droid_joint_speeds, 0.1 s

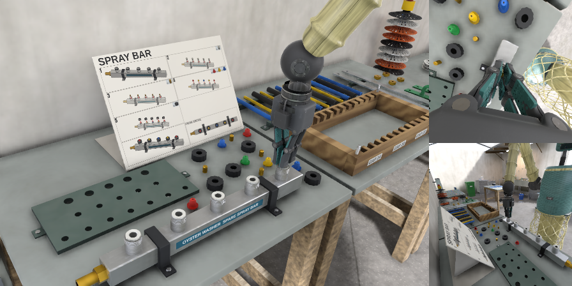R joints 150 8 9 123 -22 -30 117, 611 -191 119, 0 0 -100, -100 7 0, 6. Torso joints 634. Base. Camera 273 530 613, 52 -68 -52, -77 -63 6

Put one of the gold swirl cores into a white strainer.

[-0.02, -0.14, -0.08, 0.00, 0.29, 0.08, 0.50, 1.00, -0.004, 0.000, 0.000, 0.00]
